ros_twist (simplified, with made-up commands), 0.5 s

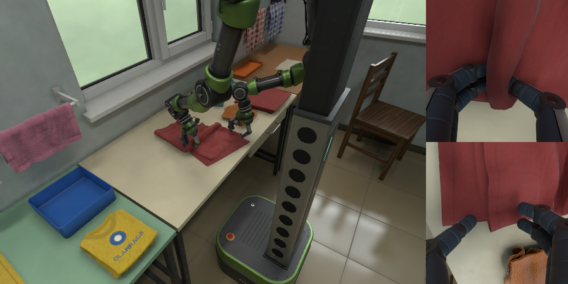R 267 -108 193, 32 0 -95, 95 0 32, 52, tips 0 -35 145, 12 34 146, -12 34 147. L 419 94 166, 1 0 -100, -100 0 -1, 5, tips 0 10 142, 12 -12 144, -12 -12 144. Base. Camera -260 833 979, 46 -63 -62, -82 -57 -3

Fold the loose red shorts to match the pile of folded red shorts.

right_twist: {linear: {x: -0.003, y: 0.002, z: -0.010}, angular: {x: 0.00, y: 0.00, z: 0.00}}
right_gripper: {position: 0.052}
right_thumb: {thumb_x: 0.000, thumb_y: 0.000, thumb_z: 0.000}
right_index: {index_x: 0.000, index_y: 0.000, index_z: 0.000}
right_middle: {middle_x: 0.000, middle_y: 0.000, middle_z: 0.000}
left_twist: {linear: {x: 0.000, y: 0.000, z: 0.000}, angular: {x: 0.00, y: 0.00, z: 0.00}}
left_gripper: {position: 0.000}
left_thumb: {thumb_x: 0.000, thumb_y: 0.000, thumb_z: 0.000}
left_index: {index_x: 0.000, index_y: 0.000, index_z: 0.000}
left_middle: {middle_x: 0.000, middle_y: 0.000, middle_z: 0.000}
cmd_vel: {linear: {x: 0.000, y: 0.000}, angular: {z: 0.000}}
